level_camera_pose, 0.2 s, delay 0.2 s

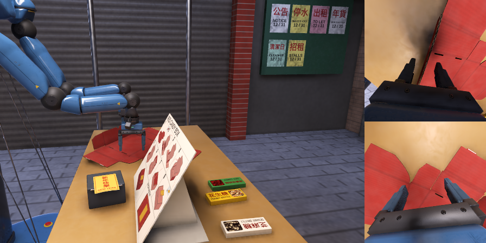R -235 440 1167, -4 100 0, -98 -4 -19, 94. L -305 429 1472, 9 99 -5, 94 -10 -34, 50. Base. Camera 502, 0 26 97, 100 -1 0
R441610542496600500402496481094 L424607618509599495594490466050 B500500500

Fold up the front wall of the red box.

L423607618512599493588486456004
